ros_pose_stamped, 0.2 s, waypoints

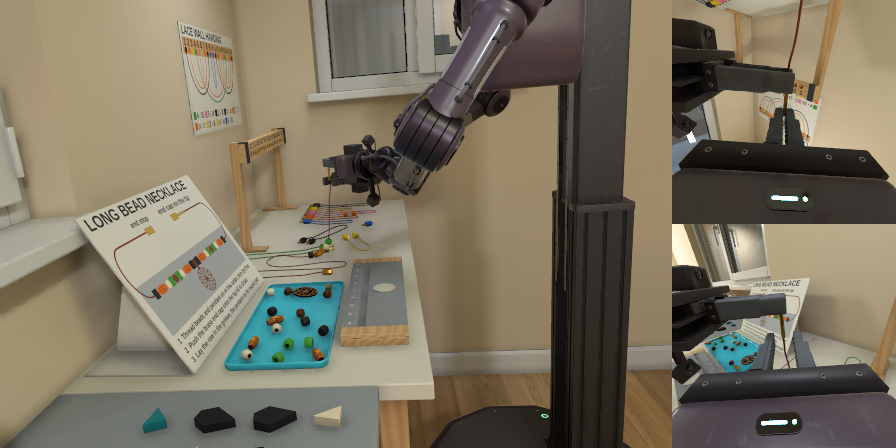R 456 -176 201, 71 71 0, 71 -71 -1, 25. L 457 -168 250, 71 -70 -1, 70 71 0, 3. Base. Camera 305 1141 417, 11 -96 -24, -99 -9 -8
right_pose: {position: {x: 0.4565, y: -0.1762, z: 0.2005}, orientation: {x: -0.654, y: -0.268, z: -0.653, w: 0.272}}
right_gripper: {position: 0.0247}
left_pose: {position: {x: 0.4575, y: -0.1684, z: 0.2498}, orientation: {x: 0.269, y: 0.659, z: -0.269, w: 0.649}}
left_gripper: {position: 0.0034}
base: {forward: 0.0000, left: 0.0000, turn_left: 0.000}

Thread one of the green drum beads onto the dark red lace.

right_pose: {position: {x: 0.4565, y: -0.1752, z: 0.2007}, orientation: {x: -0.653, y: -0.269, z: -0.654, w: 0.271}}
left_pose: {position: {x: 0.4563, y: -0.1689, z: 0.2503}, orientation: {x: 0.270, y: 0.658, z: -0.269, w: 0.649}}
left_gripper: {position: 0.0000}
base: {forward: -0.0001, left: 0.0002, turn_left: 0.000}
